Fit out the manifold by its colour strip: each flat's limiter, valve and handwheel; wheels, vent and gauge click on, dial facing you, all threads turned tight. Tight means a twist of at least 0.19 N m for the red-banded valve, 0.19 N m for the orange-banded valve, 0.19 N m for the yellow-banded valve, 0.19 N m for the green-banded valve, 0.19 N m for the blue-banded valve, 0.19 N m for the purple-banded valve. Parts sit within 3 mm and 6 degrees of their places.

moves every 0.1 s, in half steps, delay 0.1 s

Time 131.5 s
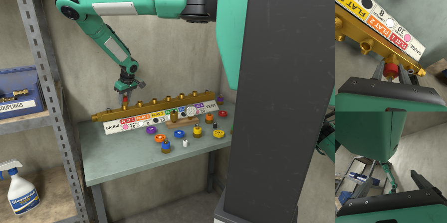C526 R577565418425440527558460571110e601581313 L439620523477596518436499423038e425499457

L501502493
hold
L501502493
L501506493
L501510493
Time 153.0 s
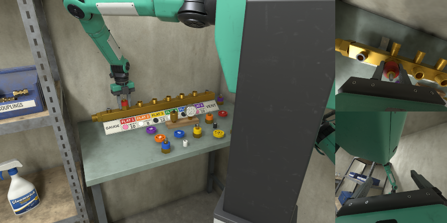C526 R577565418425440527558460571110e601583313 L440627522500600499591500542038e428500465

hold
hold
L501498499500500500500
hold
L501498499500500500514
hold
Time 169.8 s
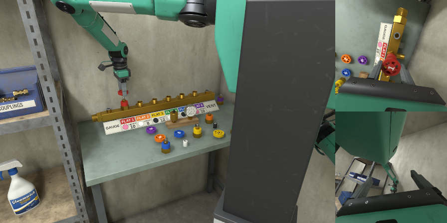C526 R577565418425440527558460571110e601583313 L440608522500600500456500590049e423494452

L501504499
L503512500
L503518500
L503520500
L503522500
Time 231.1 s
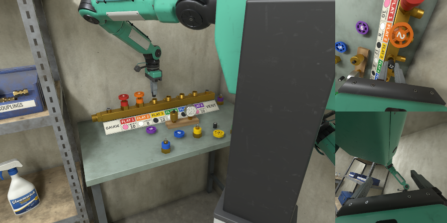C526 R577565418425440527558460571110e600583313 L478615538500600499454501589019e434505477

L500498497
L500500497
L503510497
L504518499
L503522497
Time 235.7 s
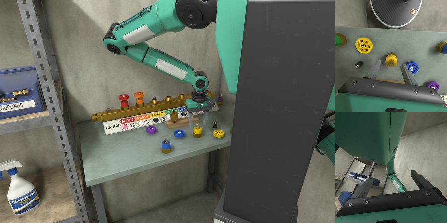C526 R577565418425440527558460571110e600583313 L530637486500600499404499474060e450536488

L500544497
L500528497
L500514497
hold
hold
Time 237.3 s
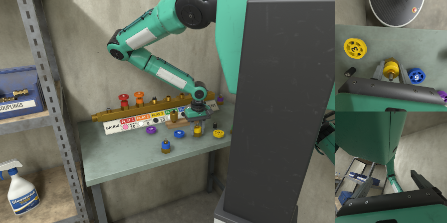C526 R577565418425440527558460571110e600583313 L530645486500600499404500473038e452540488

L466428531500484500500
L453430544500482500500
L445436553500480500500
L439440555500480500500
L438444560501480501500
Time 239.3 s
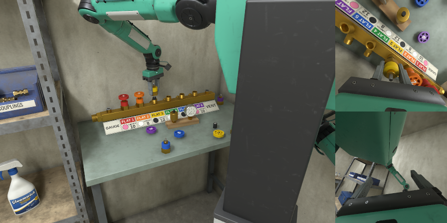C526 R577565418425440527558460571110e600583313 L478615538500600499436499423038e434504477

L501496496501498499500
hold
L501496499500500500500
hold
hold
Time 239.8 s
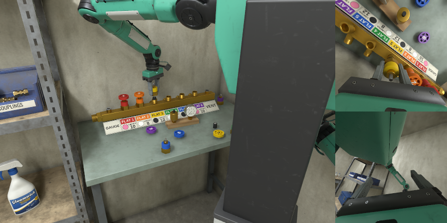C526 R577565418425440527558460571110e600583313 L478615538500600499436500423038e434504477

L500512497
L500528497
L503528497
L503520497
L500514497
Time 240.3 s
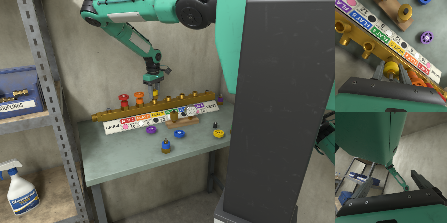C526 R577565418425440527558460571110e600583313 L478620538500600499436500423038e435507479

L500510497
L501504496
hold
hold
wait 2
L501504499
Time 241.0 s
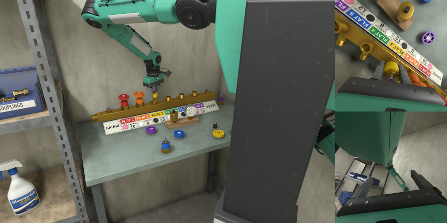C526 R577565418425440527558460571110e600583313 L478623538500600499436500423038e436509479

L501514499
L500514497
L500510497500506500500
L501504499500542500500
L501500499500582500500
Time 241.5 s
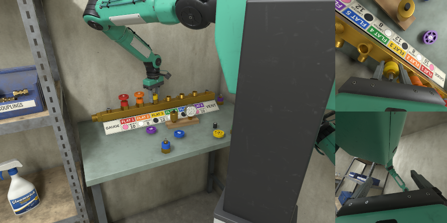C526 R577565418425440527558460571110e600583313 L478626538500600499432500427038e436511480

L501500499500600500500
L501500499501602501500
L501500499500604500500
L501500499500604500500
L501500499500604500500
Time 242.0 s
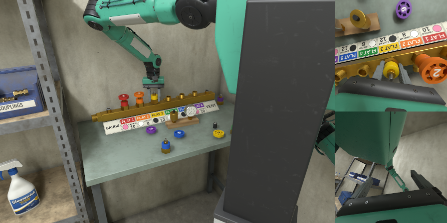C526 R577565418425440527558460571110e600583313 L478626538500600499400500510038e436511480

L501500499500604500500
L501500499500602500500
L501500499500604500500
L501500499500604500500
L501500499500604500500
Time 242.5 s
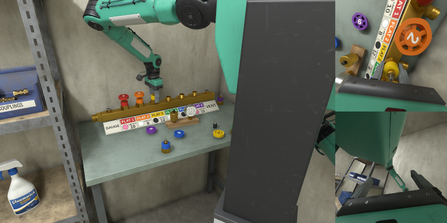C526 R577565418425440527558460571110e600583313 L478626538500600499451501587038e436511480

L501500499500604500500
L501500499500602500500
L501500499500602500500
L501500499500604500500
L501500499500604500500
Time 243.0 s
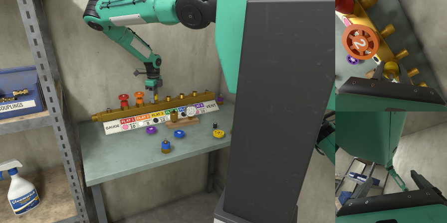C526 R577565418425440527558460571110e600583313 L478626538500600499544501590038e436511480

L501500499500602500500e501498504
L501500499500602500500
L501500499500604500500
L501500499500604500500
L501500499500596500500
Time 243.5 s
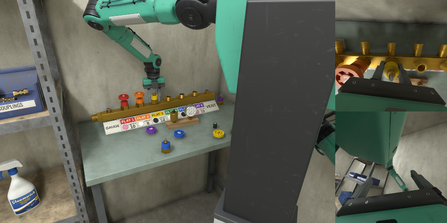C526 R577565418425440527558460571110e600583313 L478626538500600499599500516038e436511480

L501500499500560500500
L501500499500522500500
hold
hold
L501496499500500500500
hold
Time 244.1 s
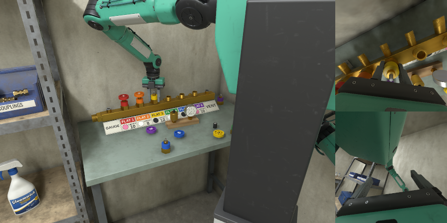C526 R577565418425440527558460571110e600583313 L478626538500600499598500479038e436511480

hold
hold
L501498499500500500514
hold
hold
hold
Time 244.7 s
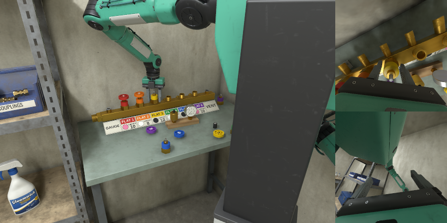C526 R577565418425440527558460571110e600583313 L478626538500600499598500479052e436511480

L500498497500496500500
L501498496500462500500
L501500496500420500500
L503500497500400500500
L501500499501394501500
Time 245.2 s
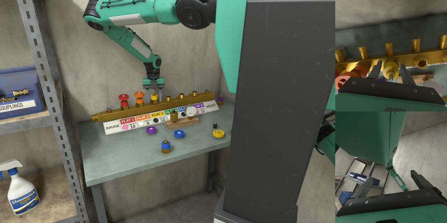C526 R577565418425440527558460571110e600583313 L478627538500600499598500518052e436511480

L500498497501392501500
L500496497500392500500
L500496497500392500500
L500498497500392500500
L503498497500392500500
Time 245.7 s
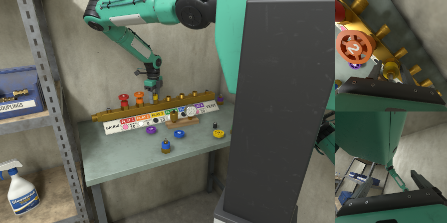C526 R577565418425440527558460571110e600583313 L478627538500600499538501593052e436511480

L501498499500392500500
L500498497500392500500
L500498497500394500500
L500496497501392501500
L501496499501392501500
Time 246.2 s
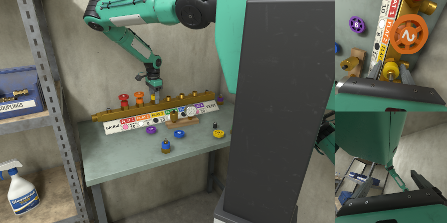C526 R577565418425440527558460571110e600583313 L478627538500600499443501582052e436511480

L503498497501392499500
L501498496501392499500
L500498497500392500500
L500498497500392500500
L503498497500392500500
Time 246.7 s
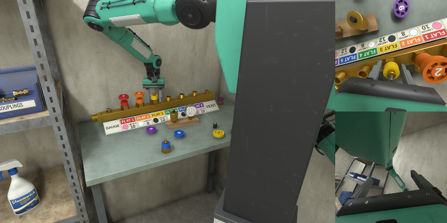C526 R577565418425440527558460571110e600583313 L478627538500600499400500495052e436512480

L501496499500392500500
L500496497500392500500
L500498497501392499500
L500498497501392499500
L500496497500392500500
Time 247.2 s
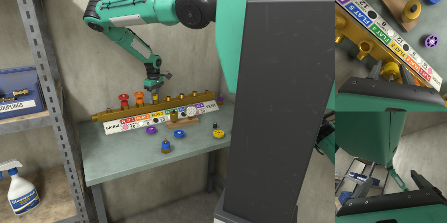C526 R577565418425440527558460571110e600583313 L478627538500600499451500413052e436512480

L501496499500394500500
L503498497501396501500
L501498496501428501500
L501498496500470500500
hold
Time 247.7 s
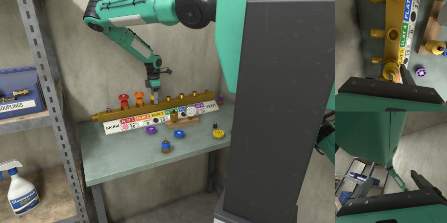C526 R577565418425440527558460571110e600583313 L478627538500600500530500405052e436512480

hold
L500498497500502500476
hold
hold
hold
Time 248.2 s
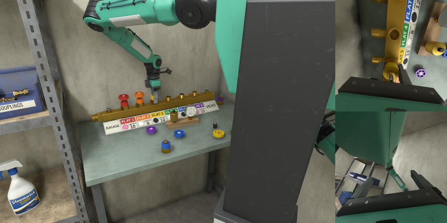C526 R577565418425440527558460571110e600583313 L478627538500600499531499405038e436512480

L501496499500516500500
L501498499500558500500
L501498499500592500500
L501498499500604500500
L501498499500608500500
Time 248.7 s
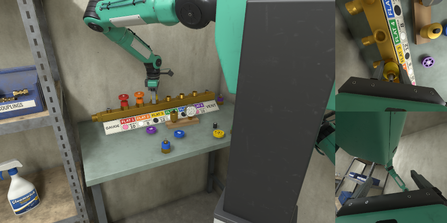C526 R577565418425440527558460571110e600583313 L478627538500600499483499401038e436512480

L501498499500608500500
L501498499500608500500
L501498499500608500500
L501498499500608500500
L501498499500608500500
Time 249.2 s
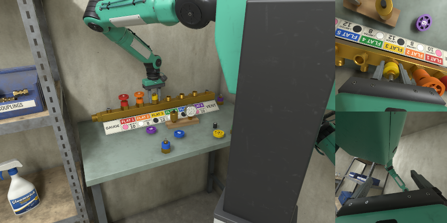C526 R577565418425440527558460571110e600583313 L478627538500600499408500461038e436512480

L501498499500608500500
L501498499500610500500
L501498499500610500500
L501498499500608500500
L501498499500608500500
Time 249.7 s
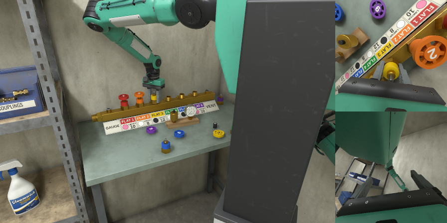C526 R577565418425440527558460571110e600583313 L478627538500600500413501549038e436512480

L501498499500608500500
L501498499500608500500
L503498497500608500500
L503498497500608500500
L503498497501608501500
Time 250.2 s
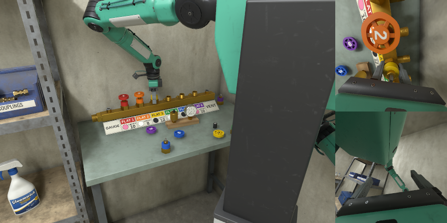C526 R577565418425440527558460571110e600583313 L478627538501600499505501600038e436512480

L503498497501608501500
L503498497501608501500
L503498497501608501500
L503498497501606501500
L503498497501608501500
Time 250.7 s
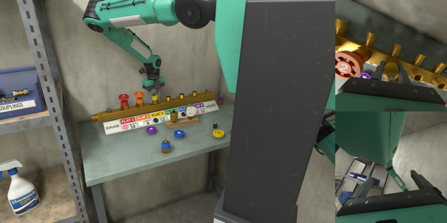C526 R577565418425440527558460571110e600583313 L478627538500600499587500549038e436512480

L503498497501608501500
L503498497500592500500
L501498496500550500500
hold
hold
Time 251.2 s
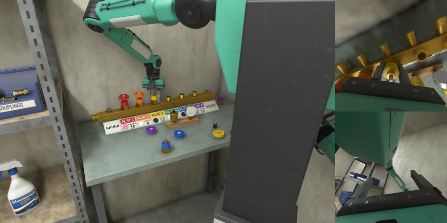C526 R577565418425440527558460571110e600583313 L478627538500600499598500480038e436513480

L503496497500500500514
hold
L500498497
hold
L500498497501496501500
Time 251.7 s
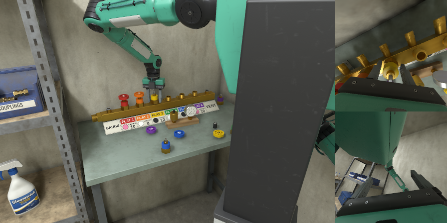C526 R577565418425440527558460571110e600583313 L478627538500600499598499479052e436513480

L500498497501464501500
L500498497500422500500
L500496497500400500500
L501496499500392500500
L501496499501392499500
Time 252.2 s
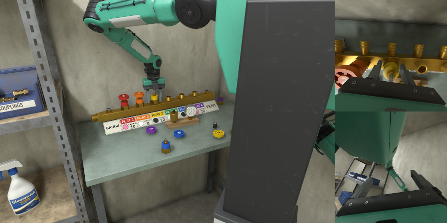C526 R577565418425440527558460571110e600583313 L478627538500600499593500536052e436513480

L501498499500392500500
L500498497500392500500
L501498496500392500500e501494504
L501498496501394501500
L501496499501392501500
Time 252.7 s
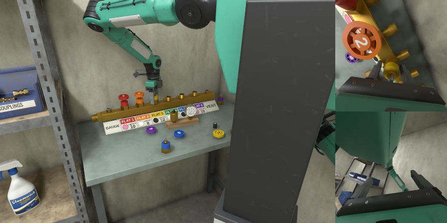C526 R577565418425440527558460571110e600583313 L478627538500600499519501598052e436512480

L500498497500392500500
L501496499500392500500
L501498499500392500500
L500498497500392500500
L501498496501392499500
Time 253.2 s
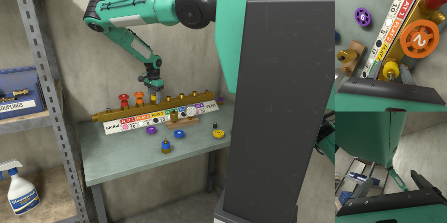C526 R577565418425440527558460571110e600583313 L478627538500600499427500568052e436512480

L501496496501392499500
L500496497500394500500
L501498499500392500500
L501498499500392500500
L500498497500392500500
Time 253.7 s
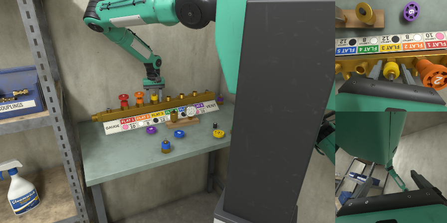C526 R577565418425440527558460571110e600583313 L478627538500600499403500475052e436512480

L500498497500392500500
L500498497500392500500
L501496499500394500500
L501496499501392501500
L501498496501392501500
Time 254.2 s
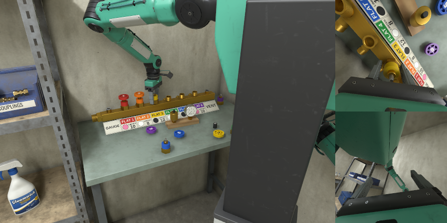C526 R577565418425440527558460571110e600583313 L478627538500600499469499405052e436513480

L501498496501394499500
L500498497501428499500
L500496497500470500500
hold
hold
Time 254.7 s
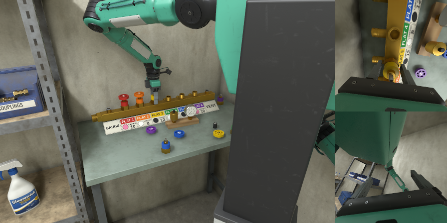C526 R577565418425440527558460571110e600583313 L478627538500600499531499405052e436512480

L501498499501502501476
hold
L501498499500500500500
L501498499
L501498499500502500500
L501498499500536500500
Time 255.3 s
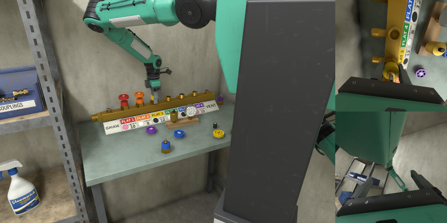C526 R577565418425440527558460571110e600583313 L478627538500600499531499405038e436513480

L501498499500580500500
L501498499500602500500
L501498499500606500500
L501498499500608500500
L501498499500608500500
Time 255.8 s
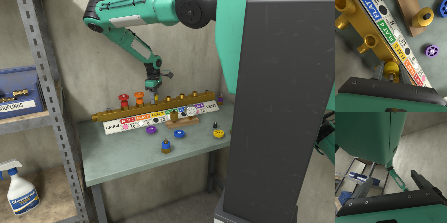C526 R577565418425440527558460571110e600583313 L478627538500600500455500411038e436513480

L501498499500608500500
L501498499500608500500
L501498499499610501500
L501498499499608501500
L501498499499608501500
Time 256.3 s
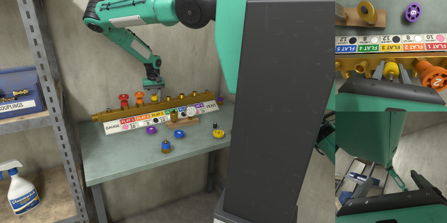C526 R577565418425440527558460571110e600583313 L478627538500600500400500491038e436512479

L501498499499608501500
L501498499499608501500
L501498499499608501500
L501498499500608503500
L501498499501608501500
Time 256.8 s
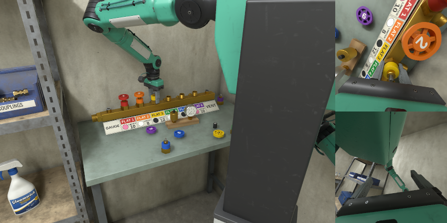C526 R577565418425440527558460571110e600583313 L478627538501600499439501579038e436513479

L501498499501608501500e503496506
L501498499501608501500
L501498499501608501500
L501498499501608501500
L501498499501608501500
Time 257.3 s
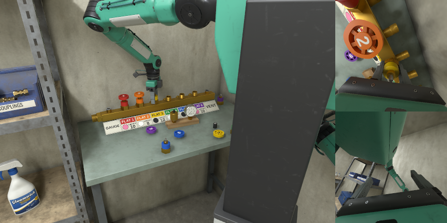C526 R577565418425440527558460571110e600583313 L478627538501600499534501594038e436512480

L501498499501608501500
L501498499501608501500
L501498499501608501500
L501498499501608501500
L501498499500606500500
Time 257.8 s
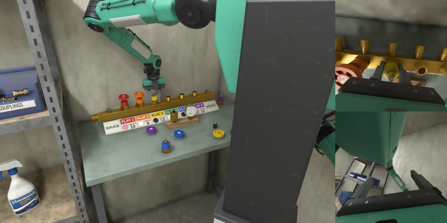C526 R577565418425440527558460571110e600583313 L478627538500600499598500521038e436512480

L501498499500572500500
L501498499500530500500
hold
hold
L501498499500500500514
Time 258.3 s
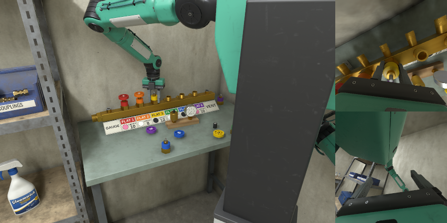C526 R577565418425440527558460571110e600583313 L478627538500600499598500479038e436512480

hold
hold
hold
L500498497501496501500
L500496497501466501500
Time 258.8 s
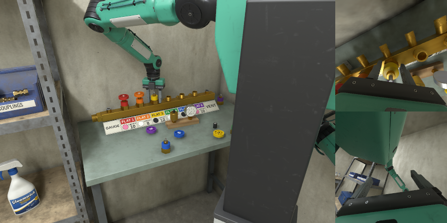C526 R577565418425440527558460571110e600583313 L478627538500600499598500479052e437513480

L501496496501426499500
L501498496501404499500
L500498497500398500500
L501498499500398500500
L501498499500398500500
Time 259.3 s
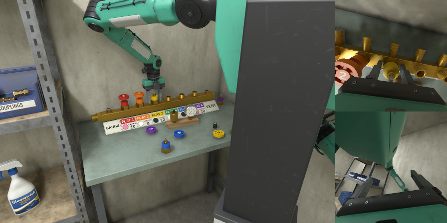C526 R577565418425440527558460571110e600583313 L478627538500600499586500551052e436512480

L501498496500398500500
L501496496500398500500
L500496497500398500500
L501498499500398500500
L501498499500398500500
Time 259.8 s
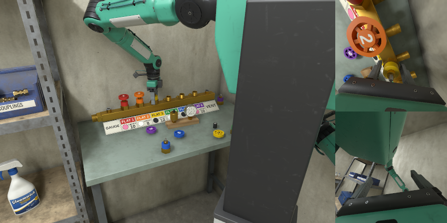C526 R577565418425440527558460571110e600583313 L478627538500600499508501600052e436513480

L500498497500398500500
L500498497500398500500
L500498497501398501500
L500496497501398501500
L503496497500398500500
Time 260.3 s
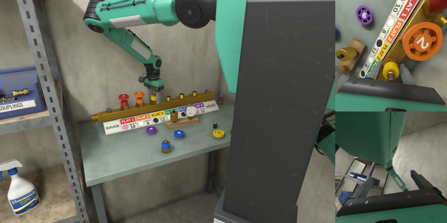C526 R577565418425440527558460571110e600583313 L478628538500600500424500564052e436513480

L501498499500400500500
L500498497500398500500
L500498497501400499500
L501498496501400499500
L501496496500398500500
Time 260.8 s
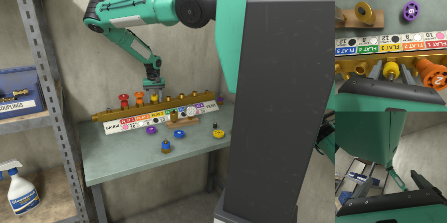C526 R577565418425440527558460571110e600583313 L478628538500600499403500476052e436513480

L501496499500400500500
L501498499500432500500
L500498497500472500500
hold
hold
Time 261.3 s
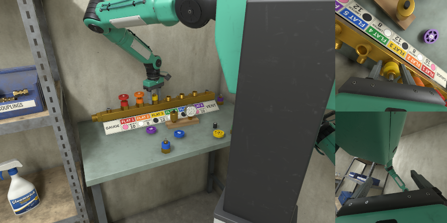C526 R577565418425440527558460571110e600583313 L478627538500600499433499425052e436513479

L503498497500502500476
hold
hold
hold
L501498499500502500500
L501498499500536500500
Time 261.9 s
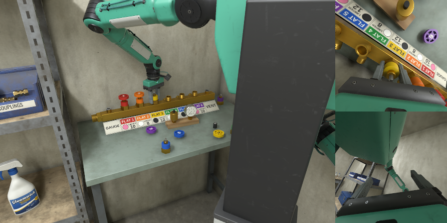C526 R577565418425440527558460571110e600583313 L478627538500600499433499426038e436513479

L501498499500580500500
L501498499500604500500
L501498499500608500500
L501498499500610500500
L501498499500610500500
